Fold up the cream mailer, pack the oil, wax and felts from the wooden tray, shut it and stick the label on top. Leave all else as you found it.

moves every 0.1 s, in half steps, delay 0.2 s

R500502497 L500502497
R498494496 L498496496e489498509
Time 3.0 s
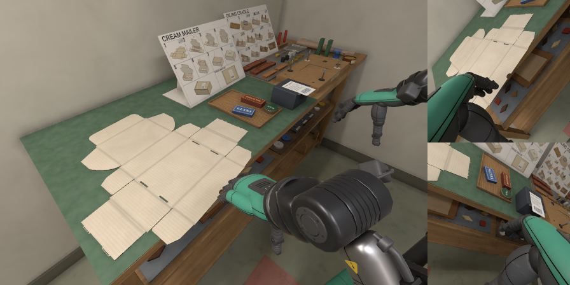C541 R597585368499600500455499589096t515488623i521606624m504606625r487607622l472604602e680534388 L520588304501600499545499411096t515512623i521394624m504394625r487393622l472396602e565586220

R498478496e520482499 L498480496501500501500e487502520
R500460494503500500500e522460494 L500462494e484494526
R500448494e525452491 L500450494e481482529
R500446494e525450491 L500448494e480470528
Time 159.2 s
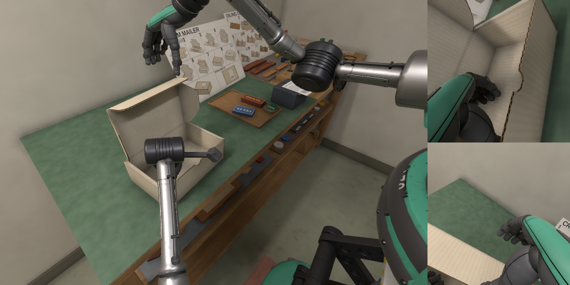C541 R470545384488599491422496563081t515499624i521595625m504594625r487595622l473596607e564549382 L472614352486599499511501401070t513497624i520413625m504412625r488411621l472409608e495589249

R593536571498524496500t500506501i500497500m500498500 L496500496t502502500i501496500m500495500r500496500l500497499
R586548581500540494500t500503500i500498500l500499500 L497476497i501497500m500497500r500497500l500498499
R579556585498550493500t500505500i500498500r500497500l500498501e563524529 L501442493t501504500i501495500m500497500r500497500l500498499
R578556587498554493500t500513500i500494501m500496500r500496500l500497502 L508416486t500502500i500498500l500498499
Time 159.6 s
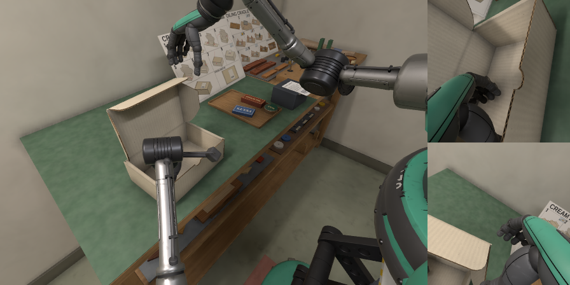C541 R485550394488599492429497571076t515502625i521593625m504593625r487594622l473594607e573555388 L471613351486599498511500401073t515497624i521409625m504409625r488408621l472407608e495589249

R578558587498556493500t500501500i500499500m500499500 L509406473501500499500
R576558588498558493500t500507500i500495500m500496500r500496500l500496501 L507406460506502497500t500501500m500499500r500499500
R574560588500558492500t500497499i500500499m500498500r500498500 L489418438510506495500
R574558588500556492500t500500499i500496500m500495500r500496500l499498500 L472432419515510492500i500499500l500496499
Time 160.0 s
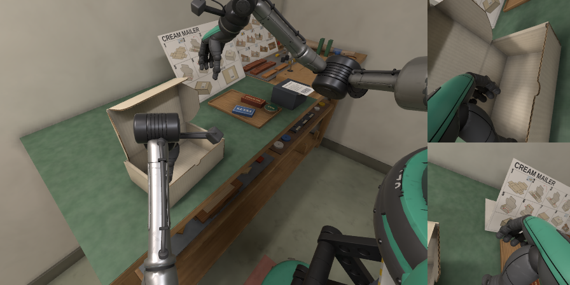C541 R501561411489599496461500592067t515509625i521590626m504591625r487590622l473590609e586561392 L472596347487599499511501401077t515500624i521407625m504407625r488406621l473408608e492586250

R574558585500556492500t500503500i500498500m500498500 L457444405520512491500
R575558587500556494500t500511500i500494500m500497500r500496500l499500499e534504507 L453448401524514489500m500499500r500499500
R575558587500556494500t500501500i500497500m500496500l499502499e529502508 L453452398524514489500
R575558590500556494500t500505500i500496500m500497500r500496500l499500498e520500505 L453452398524514489500t500501500l500499500
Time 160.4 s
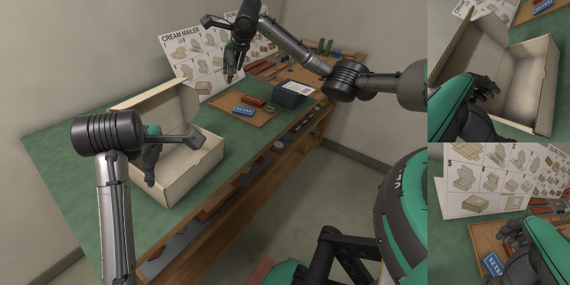C541 R516572429493600498500502600060t515511624i521586625m504587625r487586622l473584611e594564394 L467581331492599512504512401079t515500624i521406625m504407625r488406621l473405607e489583237

R574558588500556492500t500498500r500498500l499506498e509502503 L451452400522514491500e514498444
R571558585500556492500i500499500m500499500r500497500l499502498e501498501 L452454405522512491500e511496461
R565564577500550494500t500505500i500497500m500498500l500498499 L468474437512508493500
R554568565501542496500t499500500i500498500l500498500 L486490474
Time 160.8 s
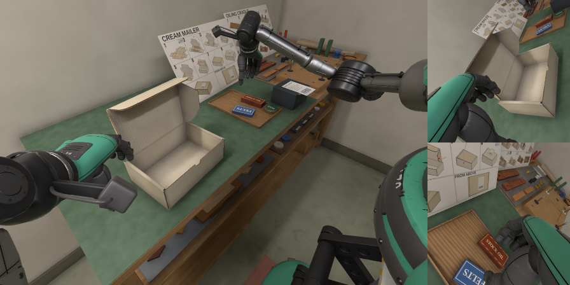C541 R532583447497600500539502592052t515515624i521581625m504584625r487582622l473586609e599565395 L457570312500596529496529404080t515501624i521406625m504406625r488405622l473405607e492582222

R534576540500526497500t500502500i500498500l500497500
R513576518500512497500t500497500m500497500 L500502500500500500500
R503552503t500498500 L500504500
hold
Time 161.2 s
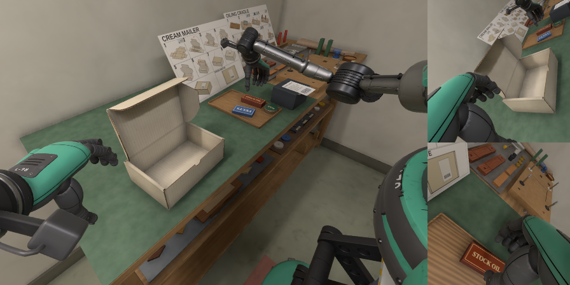C541 R542597458499600499561501579049t515516624i521579625m504582625r487580622l473582609e598566394 L455568307503594533494533406080t515501624i521406625m504406625r488405622l473405607e492582219

hold
hold
hold
hold
L501502499
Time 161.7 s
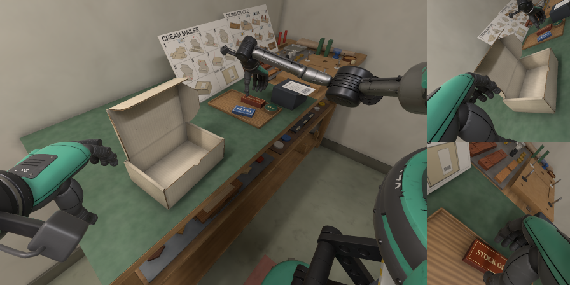C541 R542601458500600500562500579049t515515624i521579625m504579625r487580622l473581609e598568393 L455568307503594533494533406080t515501624i521406625m504406625r488405622l473405607e492582219

R503498497 L501500496
L503500494
hold
hold
hold
